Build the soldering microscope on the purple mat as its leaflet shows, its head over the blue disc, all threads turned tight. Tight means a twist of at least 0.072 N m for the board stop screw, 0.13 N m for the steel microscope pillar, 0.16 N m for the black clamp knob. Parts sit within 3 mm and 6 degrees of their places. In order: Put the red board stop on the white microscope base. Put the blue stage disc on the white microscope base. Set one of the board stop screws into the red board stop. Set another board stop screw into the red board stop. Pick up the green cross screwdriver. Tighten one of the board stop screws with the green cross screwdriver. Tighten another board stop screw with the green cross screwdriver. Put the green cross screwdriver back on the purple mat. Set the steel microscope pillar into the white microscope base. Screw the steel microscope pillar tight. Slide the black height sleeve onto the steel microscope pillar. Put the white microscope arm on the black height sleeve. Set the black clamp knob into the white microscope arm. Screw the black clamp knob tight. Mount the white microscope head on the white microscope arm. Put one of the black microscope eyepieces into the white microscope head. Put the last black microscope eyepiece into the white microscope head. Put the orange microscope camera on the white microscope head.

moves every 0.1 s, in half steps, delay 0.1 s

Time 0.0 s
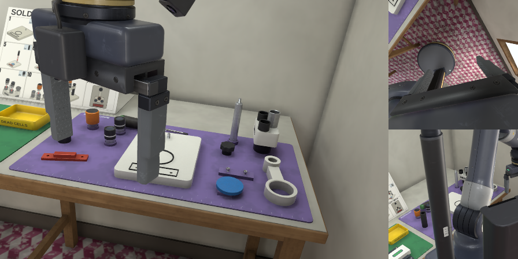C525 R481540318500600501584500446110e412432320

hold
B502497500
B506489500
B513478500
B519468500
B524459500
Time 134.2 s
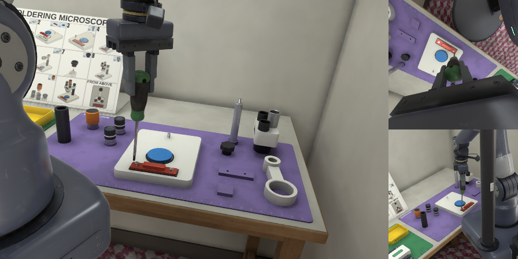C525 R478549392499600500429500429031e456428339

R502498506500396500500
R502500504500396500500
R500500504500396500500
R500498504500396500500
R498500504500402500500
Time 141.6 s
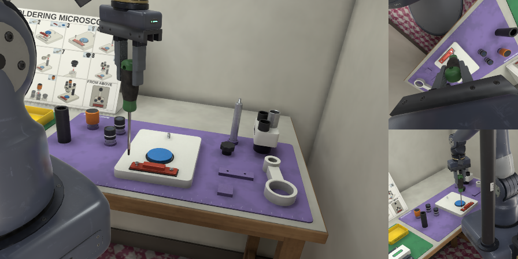C525 R473545393499600500418499557031e453427335

R500500500500500500500
hold
hold
R500498498
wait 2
R516504498
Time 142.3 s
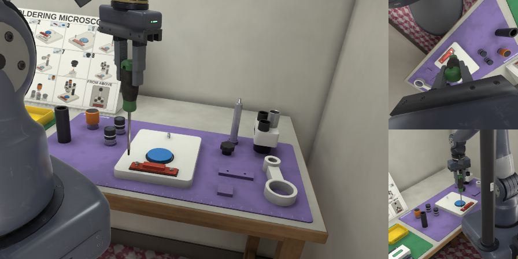C525 R473545393499600500418499557031e453427335

R528508498
R524512500
R512514500
R504514500
R500512498
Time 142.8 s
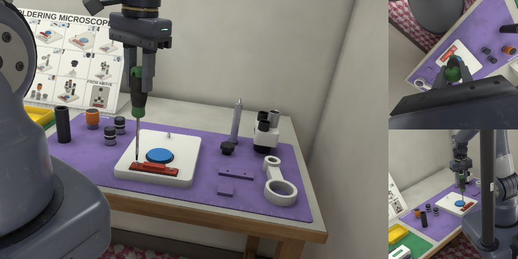C525 R477548393499600500418499557031e455428338

R500508498
R500506498500508500500
R500504498500548500500
R500504498500594500500
R498504498500616500500
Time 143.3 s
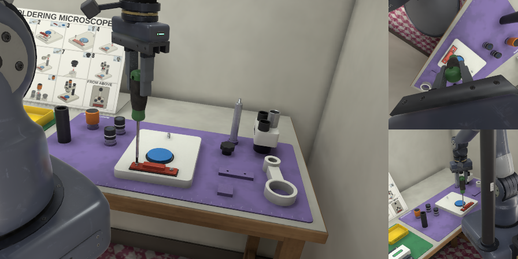C525 R477549393500600500434500575031e456429340

R498504498500620500500
R498504498500620500500
R498504498500620500500
R498504498502622500500
R498504500502622500500
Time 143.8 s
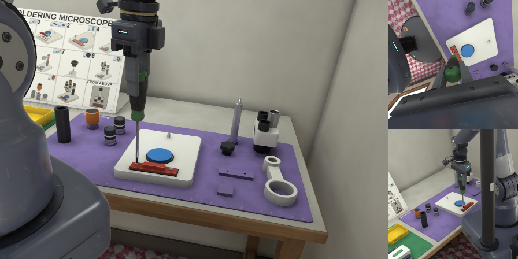C525 R477549393500600500539500592031e455429340

R498504500500622500500
R500504502500620502500
R500504500502620500500
R500504500502620500500
R500504502502618500500
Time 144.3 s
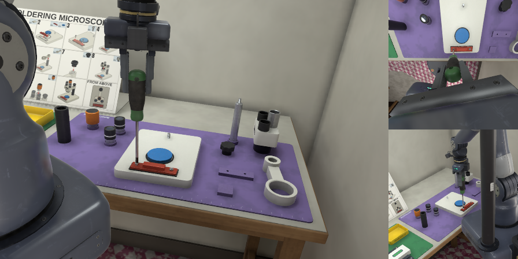C525 R476549393500600500600500504031e455429340

R500504502500620500500
R502504502500620500500
R502502500502622500500
R502502500502620500500
R502502500500620500500
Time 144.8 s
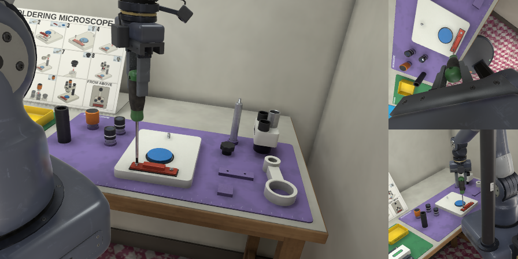C525 R476550394499600500548500412031e456429340

R502502500500622500500
R502502500500620500500
R502502498500622500500
R502502498500620500500
R502502498502620500500
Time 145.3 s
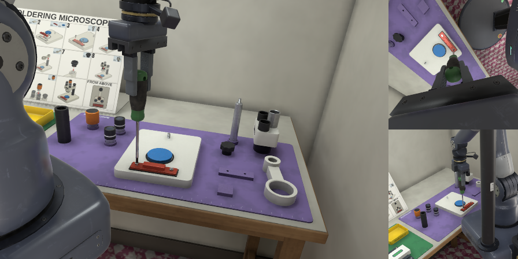C525 R477550394499600500441499419031e456429341

R502502498500618500500
R502502498500618500500
R500502496500612500500
R500502496500572500500
R500502498500526500500
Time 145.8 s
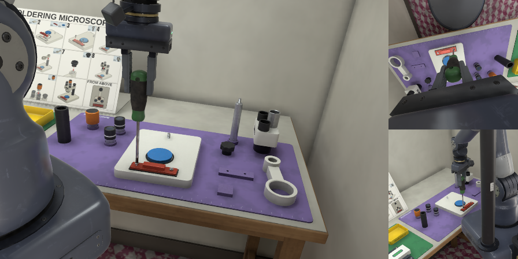C525 R477550393499600500401499511031e456429340

hold
hold
R500496498
R500490498500492500500
R500490500500452500500
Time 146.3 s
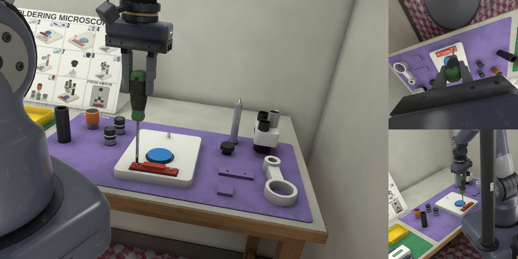C525 R477549393499600500401500515031e456429340

R500496500500410500500
R500498502500390500500
R500498502500388500500
R500498500500388500500
R500500500500384502500
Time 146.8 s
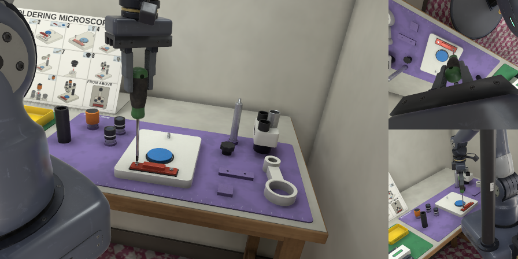C525 R477548394500600500425500434031e455428339

R498500500500384502500
R498500498502386500500
R498498498502388500500
R500498498500386500500
R500498498500384500500
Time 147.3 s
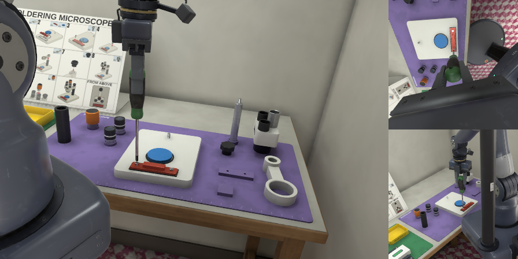C525 R476548394499600501522501402031e455428339

R500500498500384500500
R500500496500388500500
R500500496500386500500
R500498498500386500500
R500498498500384500500
